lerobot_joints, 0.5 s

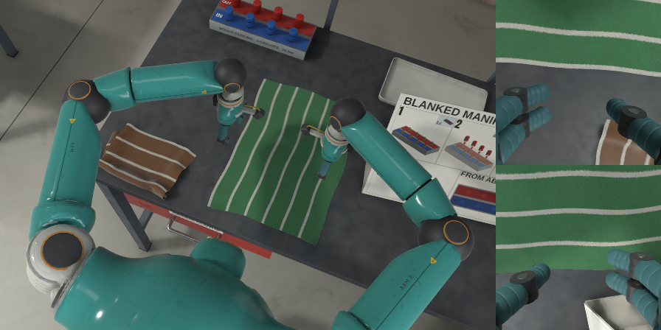R joints 89 49 -69 89 89 -90 58, 511 -137 111, 3 0 -100, 100 1 3, 50, tips 0 -34 145, 12 33 147, -12 33 147. L joints 88 46 -67 89 -92 92 -119, 505 118 111, 1 -1 -100, -100 -1 -1, 49, tips 0 34 146, 12 -33 146, -12 -33 146. Torso joints 479. Base. Camera -33 -97 1119, 41 12 -90, 37 -93 4
{"right_j1.pos": 88.8, "right_j2.pos": 49.0, "right_j3.pos": -69.3, "right_j4.pos": 89.3, "right_j5.pos": 88.9, "right_j6.pos": -89.9, "right_j7.pos": 58.0, "right_grip.pos": 39, "right_thumb_x.pos": 0.0, "right_thumb_y.pos": -33.9, "right_thumb_z.pos": 145.3, "right_index_x.pos": 11.5, "right_index_y.pos": 32.9, "right_index_z.pos": 146.5, "right_middle_x.pos": -11.5, "right_middle_y.pos": 32.6, "right_middle_z.pos": 146.5, "left_j1.pos": 87.7, "left_j2.pos": 46.3, "left_j3.pos": -66.8, "left_j4.pos": 89.0, "left_j5.pos": -92.2, "left_j6.pos": 91.8, "left_j7.pos": -118.7, "left_grip.pos": 39, "left_thumb_x.pos": 0.0, "left_thumb_y.pos": 33.8, "left_thumb_z.pos": 145.5, "left_index_x.pos": 11.5, "left_index_y.pos": -32.6, "left_index_z.pos": 146.4, "left_middle_x.pos": -11.5, "left_middle_y.pos": -32.7, "left_middle_z.pos": 146.4, "t1.pos": 479.2, "forward.pos": 0.0, "left.pos": 0.0, "turn_left.pos": 0.0}

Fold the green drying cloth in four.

{"right_j1.pos": 85.2, "right_j2.pos": 46.8, "right_j3.pos": -70.7, "right_j4.pos": 80.5, "right_j5.pos": 85.7, "right_j6.pos": -85.9, "right_j7.pos": 49.7, "right_grip.pos": 39, "right_thumb_x.pos": 0.0, "right_thumb_y.pos": -34.0, "right_thumb_z.pos": 145.2, "right_index_x.pos": 11.5, "right_index_y.pos": 33.3, "right_index_z.pos": 146.6, "right_middle_x.pos": -11.5, "right_middle_y.pos": 32.6, "right_middle_z.pos": 146.6, "left_j1.pos": 86.4, "left_j2.pos": 38.6, "left_j3.pos": -69.5, "left_j4.pos": 78.7, "left_j5.pos": -96.0, "left_j6.pos": 87.8, "left_j7.pos": -121.4, "left_grip.pos": 40, "left_thumb_x.pos": 0.0, "left_thumb_y.pos": 34.1, "left_thumb_z.pos": 145.6, "left_index_x.pos": 11.5, "left_index_y.pos": -33.5, "left_index_z.pos": 146.4, "left_middle_x.pos": -11.5, "left_middle_y.pos": -33.5, "left_middle_z.pos": 146.5, "t1.pos": 479.2, "forward.pos": 0.0, "left.pos": 0.0, "turn_left.pos": 0.0}
